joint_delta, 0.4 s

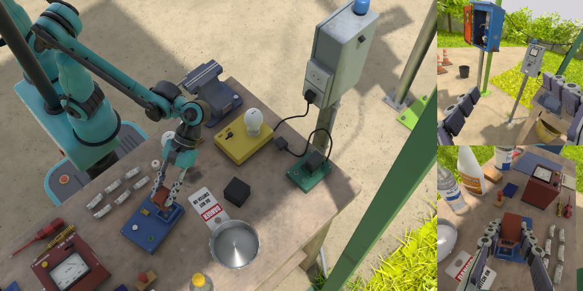R joints 68 9 120 -49 95 -85, 10 -637 179, -73 -20 -65, -26 96 0, 33. L joints 22 -4 114 83 78 117, 517 104 350, 55 -83 -12, -72 -54 43, 116. Torso joints 94. Camera -165 -1183 1389, 28 40 -87, 75 -66 -6

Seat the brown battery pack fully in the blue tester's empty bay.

R503487499496506502486
